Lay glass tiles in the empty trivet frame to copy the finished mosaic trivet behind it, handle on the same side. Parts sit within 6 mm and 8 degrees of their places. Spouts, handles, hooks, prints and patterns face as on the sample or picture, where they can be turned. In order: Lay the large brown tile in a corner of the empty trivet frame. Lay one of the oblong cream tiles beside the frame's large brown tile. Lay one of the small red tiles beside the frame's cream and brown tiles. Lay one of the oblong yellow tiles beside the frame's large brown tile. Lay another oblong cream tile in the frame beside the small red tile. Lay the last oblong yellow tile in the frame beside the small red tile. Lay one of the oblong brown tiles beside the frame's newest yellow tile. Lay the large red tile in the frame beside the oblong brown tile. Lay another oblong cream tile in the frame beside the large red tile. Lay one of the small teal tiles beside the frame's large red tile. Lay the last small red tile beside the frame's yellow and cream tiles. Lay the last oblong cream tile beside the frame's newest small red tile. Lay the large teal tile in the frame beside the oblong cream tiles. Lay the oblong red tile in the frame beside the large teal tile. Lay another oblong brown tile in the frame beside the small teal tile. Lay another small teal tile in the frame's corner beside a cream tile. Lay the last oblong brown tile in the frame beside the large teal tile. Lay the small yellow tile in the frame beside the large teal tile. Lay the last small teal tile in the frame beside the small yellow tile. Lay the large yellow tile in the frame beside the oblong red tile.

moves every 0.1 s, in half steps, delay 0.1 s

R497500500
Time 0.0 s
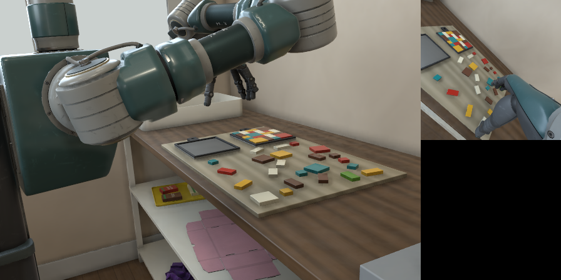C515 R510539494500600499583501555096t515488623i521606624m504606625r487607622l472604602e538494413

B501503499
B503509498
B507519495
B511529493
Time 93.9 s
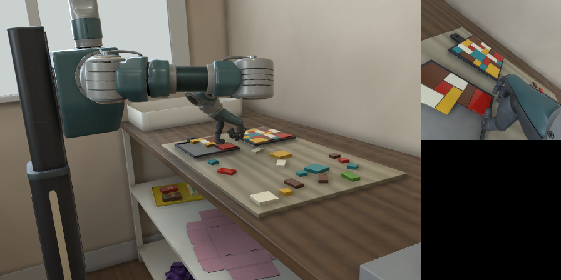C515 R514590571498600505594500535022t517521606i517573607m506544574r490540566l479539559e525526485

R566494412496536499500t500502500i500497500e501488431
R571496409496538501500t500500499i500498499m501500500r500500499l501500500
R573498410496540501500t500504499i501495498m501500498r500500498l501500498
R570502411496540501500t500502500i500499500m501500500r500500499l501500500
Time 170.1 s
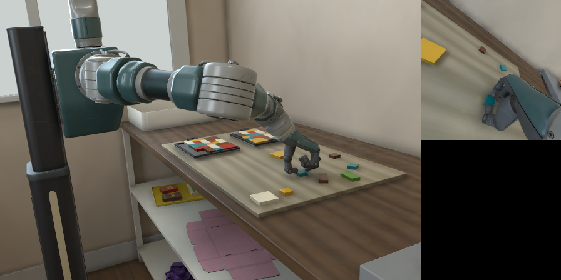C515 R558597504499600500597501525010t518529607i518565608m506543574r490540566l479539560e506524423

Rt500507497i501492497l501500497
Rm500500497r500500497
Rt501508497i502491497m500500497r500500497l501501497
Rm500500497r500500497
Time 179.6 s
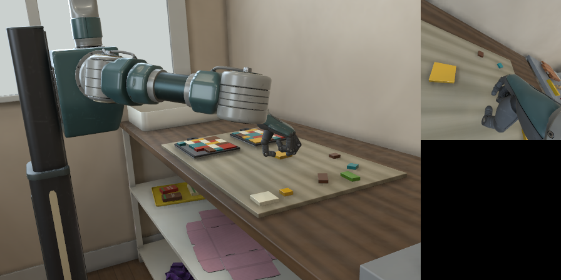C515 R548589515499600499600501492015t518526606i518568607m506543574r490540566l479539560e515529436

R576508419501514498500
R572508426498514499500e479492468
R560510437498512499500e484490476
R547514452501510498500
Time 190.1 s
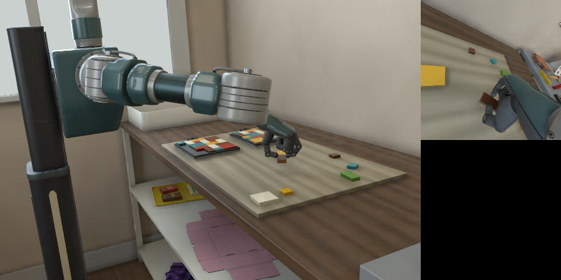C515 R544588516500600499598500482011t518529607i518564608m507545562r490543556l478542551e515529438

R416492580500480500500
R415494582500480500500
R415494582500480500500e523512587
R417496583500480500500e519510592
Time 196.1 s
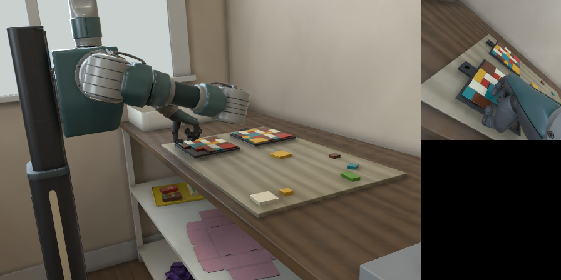C515 R476591584500600502591500541014t517526607i517568608m507544574r490540566l479539559e513545514

R562490409e543480390
R566492403498502499500e537482377
R566494403498502499500e528480371
R564494403e518474365
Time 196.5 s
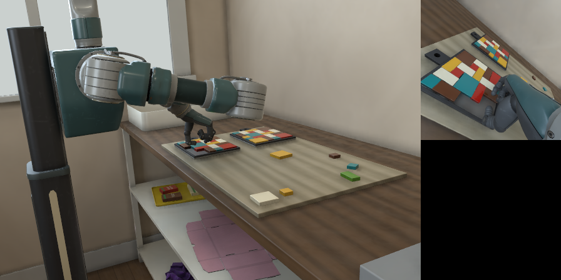C515 R489589566499600502592500540014t517526607i517568608m507544574r490540566l479539559e521540493

R564496405498502499500
R564496403498502499500
R562498402
R562498402500504500500
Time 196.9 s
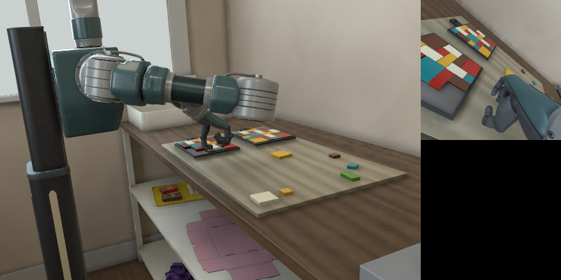C515 R503588546499600501592500539014t517526607i517568608m507544574r490540566l479539559e523535465

R560500402
R560502402498502499500
R559502399498502499500
R557502399
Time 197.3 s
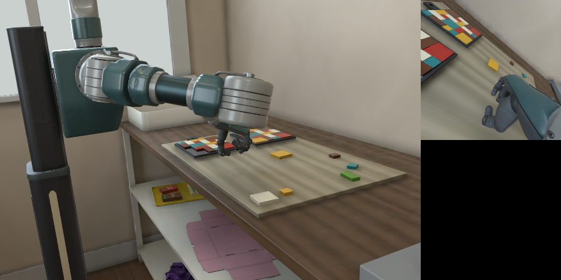C515 R515588525499600501593501537014t517526607i517568608m507544574r490540566l479539559e514531436

R555502398499502497500
R553502397499502497500
R552504397498504499500
R548506396
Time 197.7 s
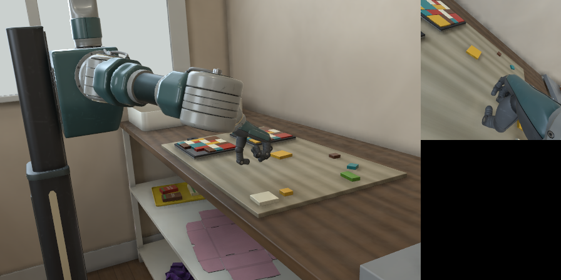C515 R527589504499600500593500536014t517526607i517568608m507544574r490540566l479539559e497526413

R547508397
R543510403500502500500
R536512419
R527514435
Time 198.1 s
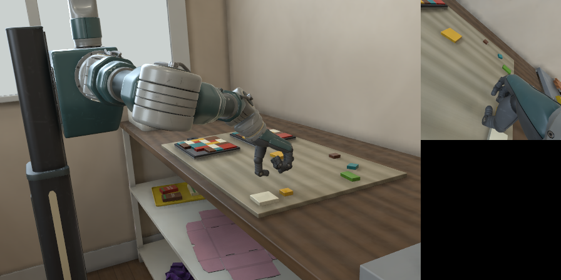C515 R537591483499600500594501535014t517526607i517568608m507544574r490540566l479539559e480521402

R518514457
R510512476
R502508492
R499502497499502497500
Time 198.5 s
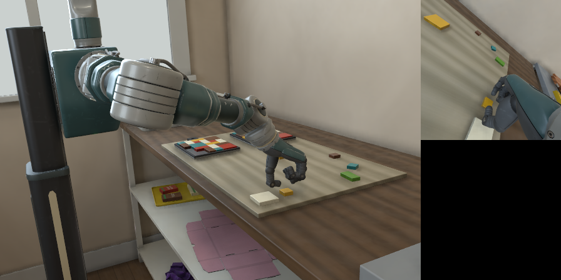C515 R541594473499600500594501534014t517526607i517568608m507544574r490540566l479539559e475519399

hold
hold
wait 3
R499498504
hold
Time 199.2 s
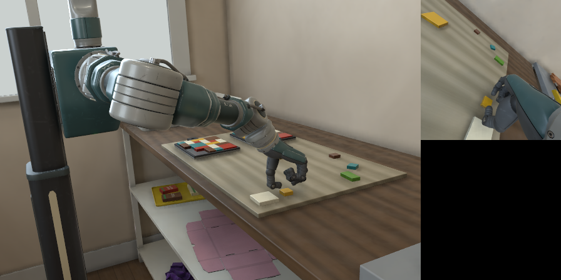C515 R541594473499600499594501534014t517526607i517568608m507544574r490540566l479539559e475519399

R497498503
hold
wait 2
R497506501
R497514501499500502500
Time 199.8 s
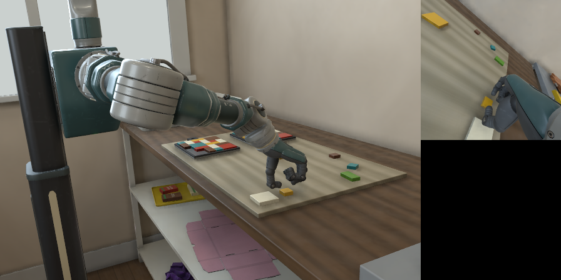C515 R541594473500600499594501534014t517526607i517568608m507544574r490540566l479539559e475519399

R497516501
R497512501
R497506501
hold
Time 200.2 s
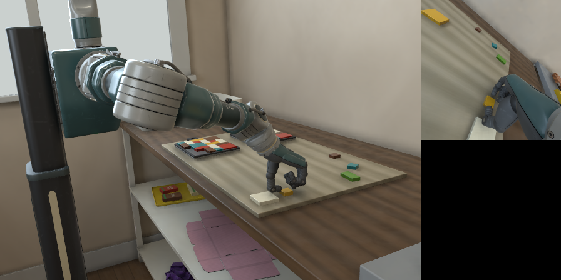C515 R541597473499600499594502534014t517526607i517568608m507544574r490540566l479539559e476520400

hold
Rt500503500i500497500
Rt500505500i500494500
hold
Ri500495500
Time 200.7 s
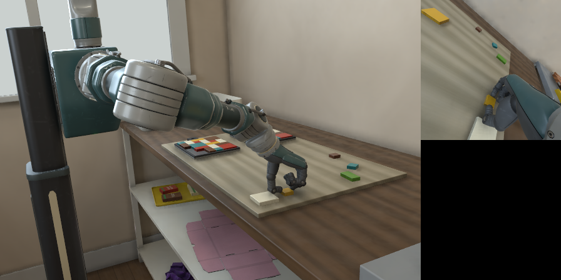C515 R541597473499600499594502534010t517529607i517565608m507544574r490540566l479539559e476520400

Rt500500498i500497498
Rt500503497i501495497m500500497r500500498l500501498
Rt501507496i502492495r500500497l500500497
Rm500500497l501500497
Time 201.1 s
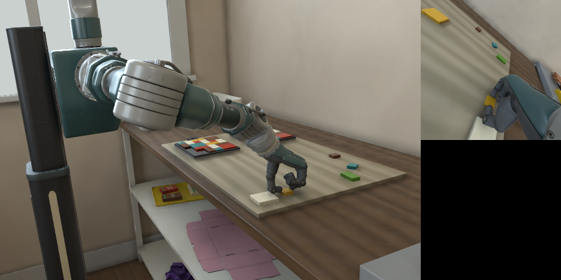C515 R541597473499600499594502534011t517528606i518564608m507544573r490540565l479539558e476520400

Rt501509496i502491496m500500497r500500497l501500497
Rm500500497r500500497
Rm500500497l500500498
Rm500500497r500500497l500500498
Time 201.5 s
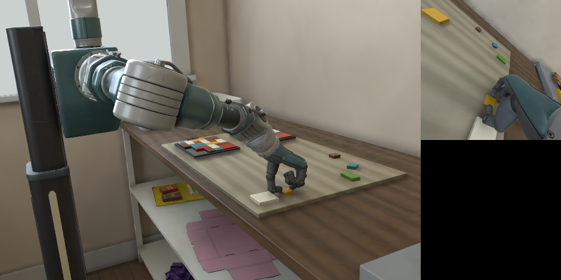C515 R541597473499600499594502534010t518529607i518564608m507544569r490540561l479539555e476520400

hold
Rm500500497r500501497l500501498
R497494501
R497484501m500500497
R491474514r499501499l500501499
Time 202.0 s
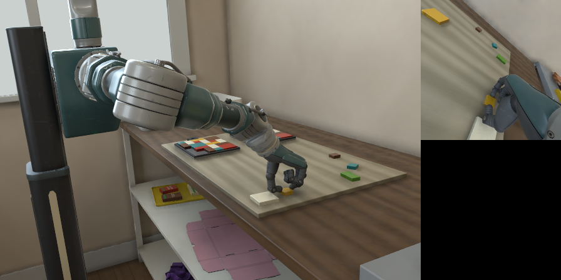C515 R541597473499600499594502534010t518529607i518564608m507544565r490541558l479540552e476520400

R482470536
R471472564m500501499l500501499
R460476586r500501499l500501499
R453480601
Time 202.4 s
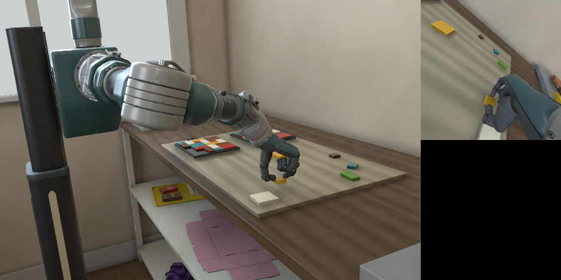C515 R538591482499600499594501534010t518529607i518564608m507544563r490542557l478541551e478521401

R447486607e580518551
R447488609500498500500e588514566
R444490610
R440494609
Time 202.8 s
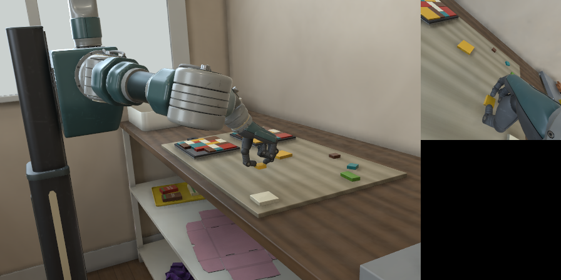C515 R528588503499600499594501534011t518529607i518564608m507545563r490542556l478542551e494524411

R437494606
R436494603e580524618
R434496603500498500500
R432498602
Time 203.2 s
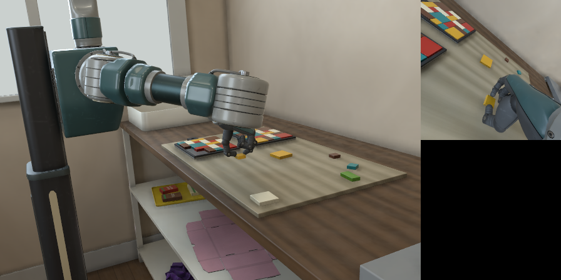C515 R516587525499600499594501534011t518529607i518564608m507545563r490542556l478542551e513530433

R430498602
R428500601e533526649
R426500600e520522649
R427500599500498500500e504522646
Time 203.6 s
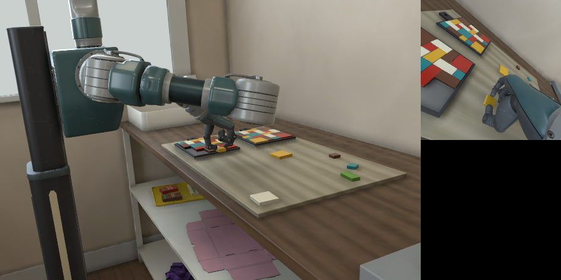C515 R502587545499600499594501535011t518529607i518564608m507545563r490542556l478542551e523536463

R425502598e495508643
R424504595e488474643
R427506592e477464638
R434508582500498500500e471482612
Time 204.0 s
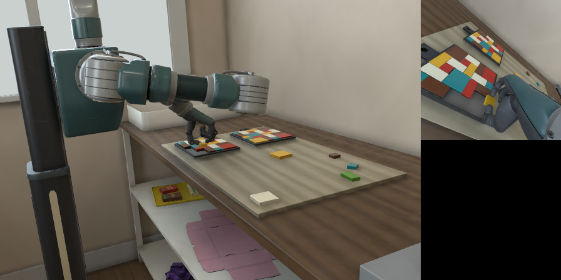C515 R488588565500600499593501536011t518529607i518564608m507545563r490542556l478542551e522537493

R445510567e470506583
R460508548e474512557
R473510531e480510538
R484508518
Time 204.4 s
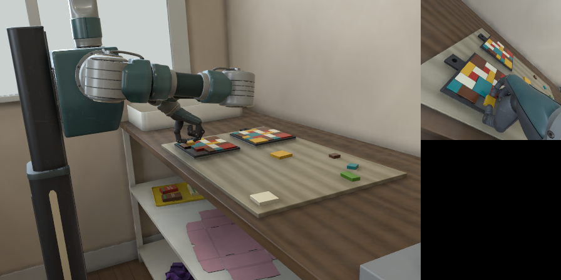C515 R478589577500600499593501536011t518529607i518564608m507545563r490542556l478542551e516535512

hold
hold
hold
hold
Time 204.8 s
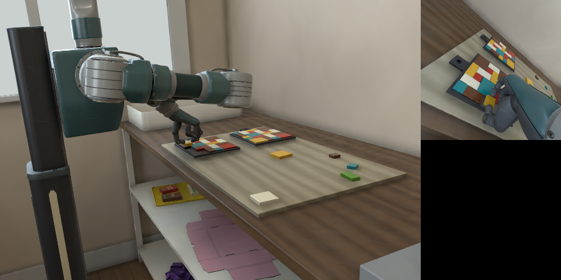C515 R477590579500600499593501537011t518529607i518564608m507545563r490542556l478542551e515536515

R498500499
R499500497
hold
hold
Rt502508496r500501499
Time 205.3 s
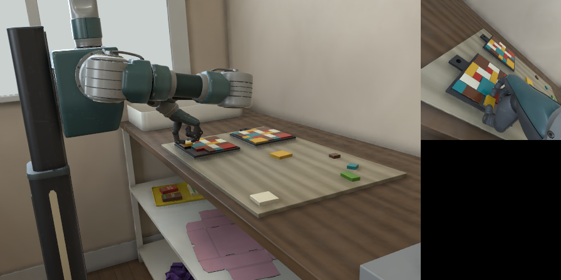C515 R477591578500600499593501537011t518529607i518564608m507545563r490542556l478542551e515536515

hold
hold
R498502499504500501500
R498504499506500502500
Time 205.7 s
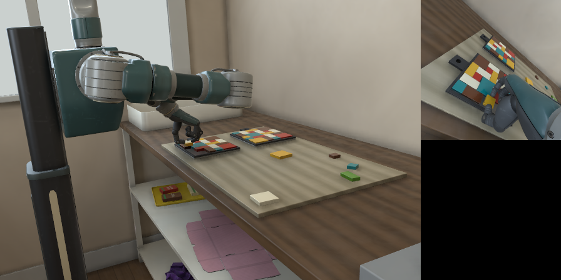C515 R477591578500600499593501537010t520529607i518564608m507545563r490543555l478542551e515536515

R498506499508498502500
R498506499506498502500
R498508499
R498510499502500501500
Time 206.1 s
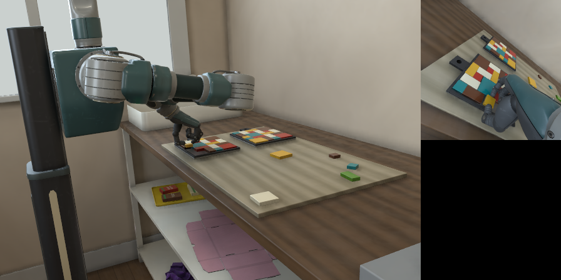C515 R477592579498600504593500537010t520529607i518564608m507545563r490543555l478542551e516537512

R499508502
R501504503
R501504503
R500506500t499508497
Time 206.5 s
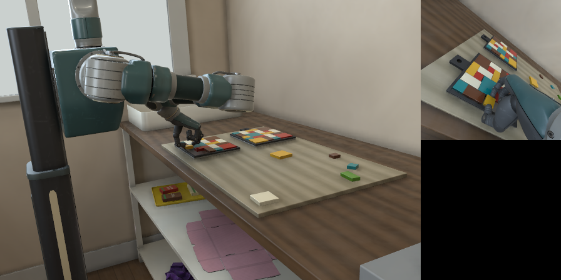C515 R477593579498600504593500537010t520529607i518564608m507545563r490543555l478542551e516538512

R497506501
R497502503
hold
hold
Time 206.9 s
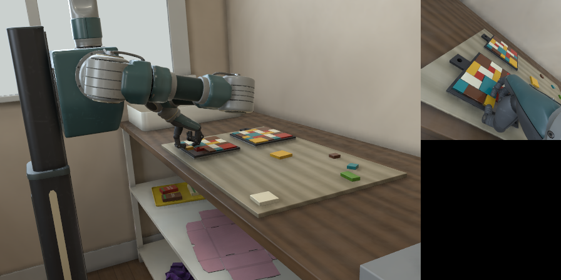C515 R477594579498600504593500537010t519529607i519564608m507545563r490543555l478542551e516539512

hold
R498500499513492506500
R499500497524486510500
R499500496521490507500
R499500497510496503500
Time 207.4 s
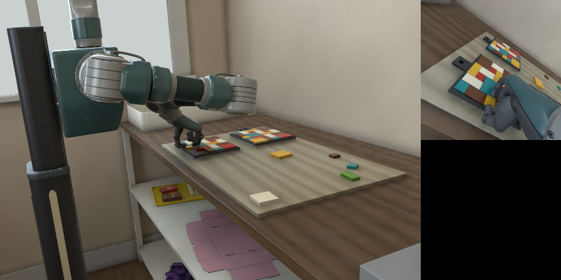C515 R477594579494599512591501542010t519529607i519564608m507545563r490543555l478542551e518540507

hold
hold
hold
Rt500504498i500496498
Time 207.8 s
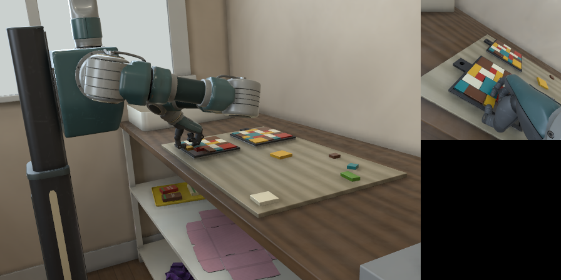C515 R477594579492598516590500543010t519529607i519564608m507545563r490543555l478542551e518541504

Rt501500500i500499500
Rt500499500i500501500
Rt499498500i500502500
Rt499498500
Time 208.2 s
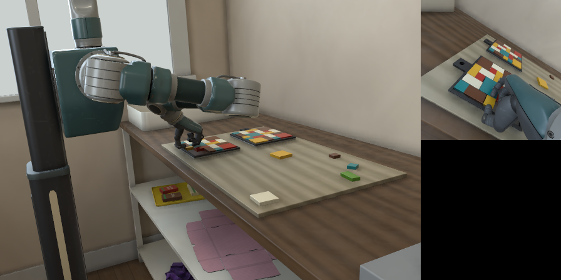C515 R477594579492598516590500543011t519528607i518564608m507545563r490543555l478542551e518541504

Rt499499500m500499504r500498504l500499503
Rt499500500m500498507r500499503
Ri499500500m500498508r500498507l501498506
Rt499501499m500500506r500499504l500499504
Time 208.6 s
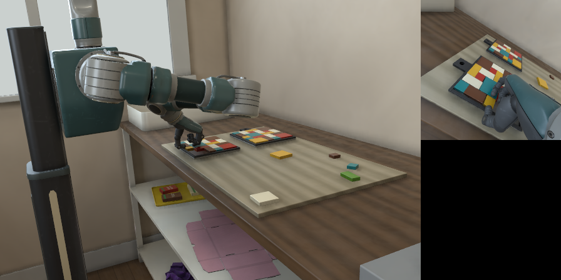C515 R477594579492598516590500543013t518527607i518566608m507543568r490542559l478541553e518541504

Rm499501504l500500503
Rm499501503r500500502l500500502
R497498501t500498500i500502500r500500502
R500490500t500498500m500500501r500500502
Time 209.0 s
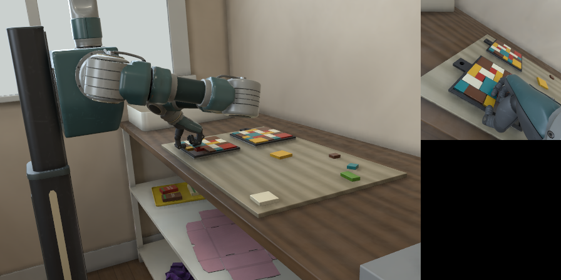C515 R477594579492598516590500543012t517528606i517566608m506544573r490541563l478540557e518541504

R508484496r500500502l501500501
R526482485498496499500r500500502e517474467
R546482473499494497500e524466443
R571484460497492497500l500499501e527466414
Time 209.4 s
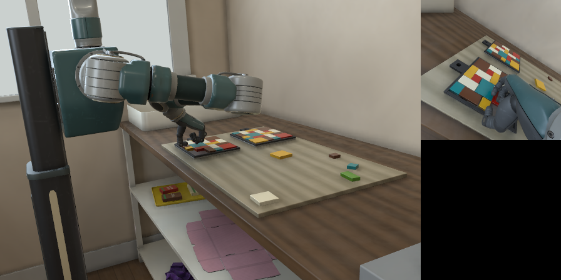C515 R481591577492599515589500545015t517526606i517568608m506544574r490541565l479540559e520538502

R587488450496490499500e524468390
R597490445496490499500e520462378
R600490442497490497500e510464377
R600492442497488497500e498470380
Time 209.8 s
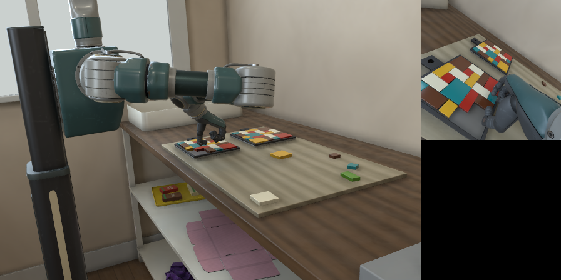C515 R499589567492599512586500550015t517526606i517568608m506544574r490540566l478539559e525531481

R602494442497488497500e490472386
R604496443497488497500e484470397
R602498442495488496500
R602498442495490496500
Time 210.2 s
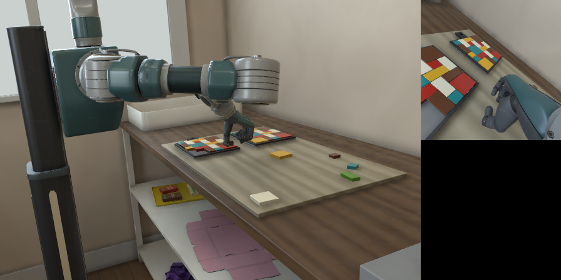C515 R520588555493599509582501558015t517526606i517568608m506544574r490540566l478539559e523525458

R602498442497490497500
R602498442497488497500
R602498442497488497500e482480452
R602500444497488497500
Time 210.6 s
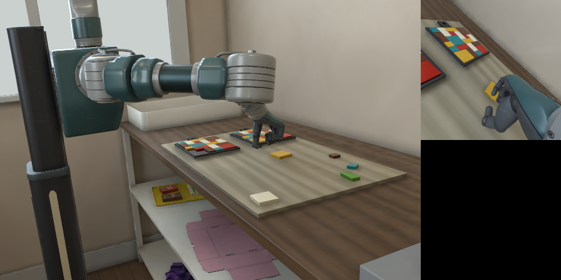C515 R541588542494600506577501564015t517526606i517568608m506544574r490540566l478539559e519521444

R602500444497490495500
R602502442495490494500
R602504442495488494500
R602504442497488497500
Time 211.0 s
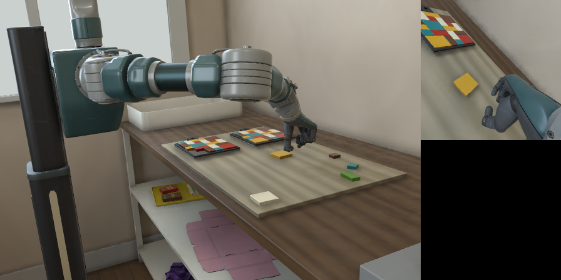C515 R562589530496600503572501570015t517526606i517568608m506544574r490540566l478539559e516519438

R600506442497488497500
R598508443497488495500e507510513
R592510447495488494500
R577512455
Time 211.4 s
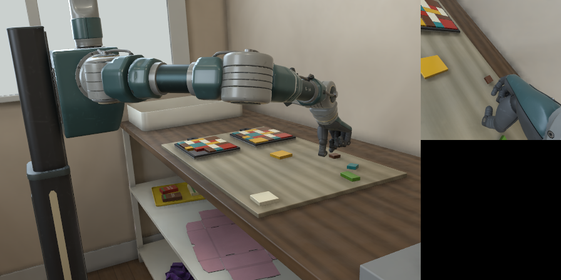C515 R583591518497600501566501575015t517526606i517568608m506544574r490540566l478539559e516520439

R561514467497492497500
R539514477
R521512488
R506508494
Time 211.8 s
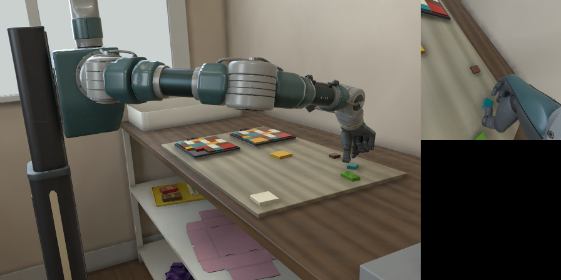C515 R595594512498600500562502578015t517526606i517568608m506544574r490540566l478539559e518525443

R500502500
hold
hold
hold
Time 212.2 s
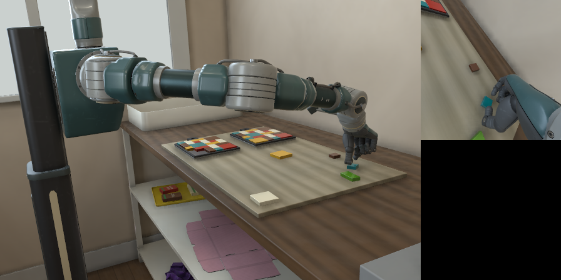C515 R596595511499600499562501578015t517526606i517568608m506544574r490540566l478539559e519526444

hold
hold
R496496501
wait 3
R497506501
R497512501500498500500
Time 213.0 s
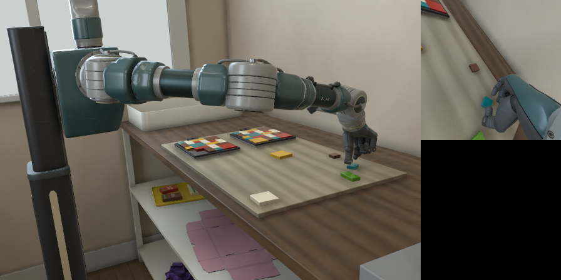C515 R595594511499600499562501578015t517526606i517568608m506544574r490540566l478539559e519525444

R495516503
R495512503
hold
R497500501
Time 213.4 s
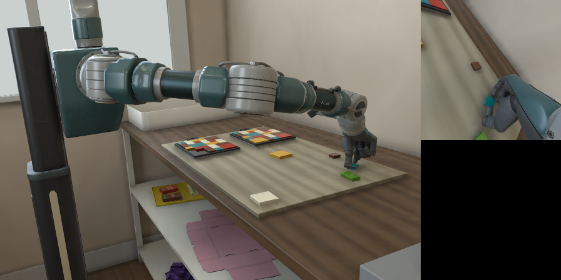C515 R595597511498600499562502579015t517526606i517568608m506544574r490540566l478539559e519527444

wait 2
Rt500503500i500497499
Rt500505500i500494499
hold
Ri500495500
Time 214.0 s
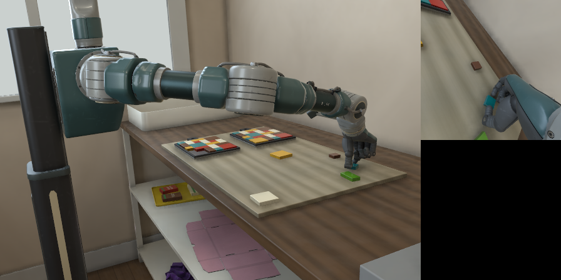C515 R595598511498600499562501579012t517528606i517566608m506544574r490540566l478539559e519527445

Rt500500499i500499499
Rt501503498i501496498m500500498r500500498l501501499
Rt501506497i501493496m500500497r500500497l501500497
Rt501507497m500500497
